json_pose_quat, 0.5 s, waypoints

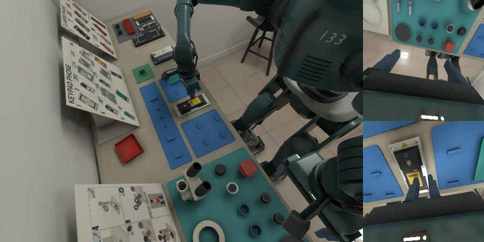R 372 -215 45, 0 1 -100, 1 -100 -1, 22. L 330 298 230, 0 0 -100, 0 -100 0, 110. Base. Camera 516 288 665, -8 -54 -84, -92 37 -15
{"right": {"position": [0.372, -0.215, 0.045], "rotation": [0.003, -1.000, -0.007, 0.000], "gripper": 0.022}, "left": {"position": [0.330, 0.298, 0.230], "rotation": [0.001, 1.000, 0.000, 0.000], "gripper": 0.110}, "base": [0.000, 0.000, 0.000]}

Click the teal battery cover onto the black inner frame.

{"right": {"position": [0.378, -0.361, 0.045], "rotation": [0.001, -1.000, -0.008, 0.001], "gripper": 0.060}, "left": {"rotation": [0.000, 1.000, 0.000, 0.000]}}
